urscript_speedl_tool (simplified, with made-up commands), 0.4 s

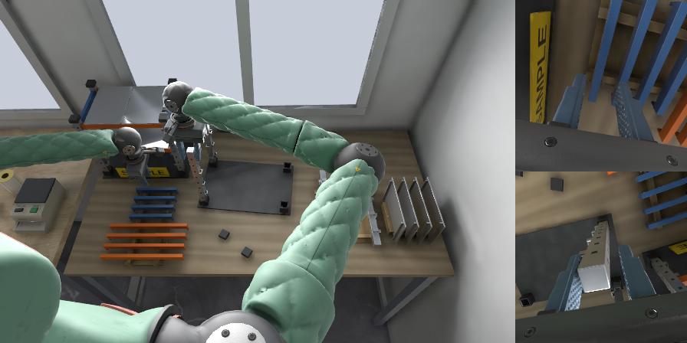R -234 818 665, -2 99 -15, -99 0 12, 38. L -435 997 705, 0 100 0, -1 0 -100, 32. Base. Camera 1107, -2 81 59, 100 3 0

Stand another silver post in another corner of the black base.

right: speedl(in_tool([0.000, 0.001, -0.046, 0.01, 0.00, 0.00]), a=5)
right: rq_move(167)
left: speedl(in_tool([0.000, 0.000, 0.000, 0.00, 0.00, 0.00]), a=5)
left: rq_move(181)
set_base([0.000, 0.000, 0.000])
